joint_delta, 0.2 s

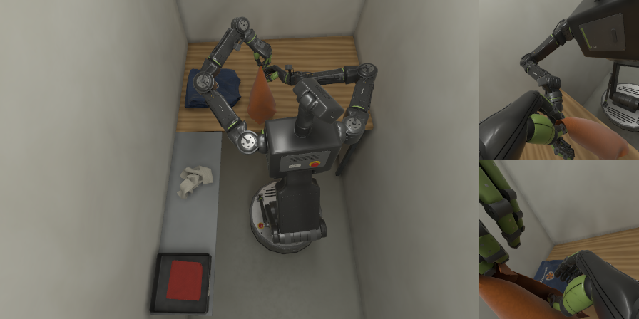R joints 91 31 -97 117 22 -40 149, 483 97 327, 6 90 -42, 100 -6 1, 30, tips 15 24 124, 21 70 125, 4 70 126, -12 70 122, -27 72 110. L joints 113 32 -85 75 139 -95 -61, 442 102 449, 0 1 -100, 43 90 1, 0, tips 17 -41 125, 23 -51 126, 7 -49 126, -12 -47 121, -28 -49 110. Torso joints 444. Base. Camera -580 245 1489, 46 1 -89, -10 -99 -7

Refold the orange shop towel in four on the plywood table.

R443506523496453502500499t500500500i499500500m500500500r500500500l500500500 L495502501505497503499500t503463480i496521490m497511494r500500500l500500500 T503 B500500500
